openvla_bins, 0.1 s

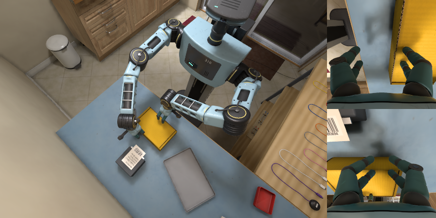R -160 126 891, 2 33 95, -73 -64 23, 30, tips 19 -23 131, 19 23 131, -19 23 131, -19 -23 131. L 19 31 939, -4 38 92, -68 67 -30, 90, tips 19 53 131, 19 -54 131, -19 -54 131, -19 54 131. Base. Camera 963, 3 -38 -93

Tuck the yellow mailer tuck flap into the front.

128 128 128 128 128 128 69 128 128 128 128 128 128 128 128 128 128 128 128 128 125 122 128 128 128 163 128 125 128 128 131 128 128 131 128 128 125 128 128 128 128
